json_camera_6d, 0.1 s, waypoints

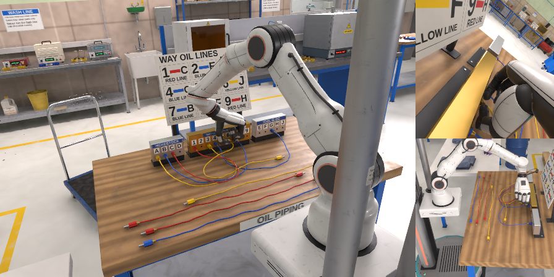R 105 22 1271, 11 89 44, 90 -28 33, 1, tips 24 50 155, 26 84 155, 9 61 99, -14 59 85, -31 58 77. Base. Camera 590, -6 -91 -41
{"arm": {"position": [0.105, 0.022, 1.271], "rotation": [-0.421, -0.359, 0.833, 0.900, -0.280, 0.334], "gripper": 0.001, "thumb": [0.024, 0.050, 0.155], "index": [0.026, 0.084, 0.155], "middle": [0.009, 0.061, 0.099], "ring": [-0.014, 0.059, 0.085], "little": [-0.031, 0.058, 0.077]}, "base": [0.000, 0.000, 0.000]}

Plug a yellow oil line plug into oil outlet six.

{"arm": {"position": [0.107, 0.024, 1.272], "rotation": [-0.422, -0.354, 0.835, 0.900, -0.277, 0.337], "gripper": 0.004, "thumb": [0.024, 0.050, 0.155], "index": [0.025, 0.088, 0.157], "middle": [0.008, 0.062, 0.104], "ring": [-0.014, 0.058, 0.091], "little": [-0.030, 0.057, 0.082]}, "base": [0.000, 0.000, 0.000]}
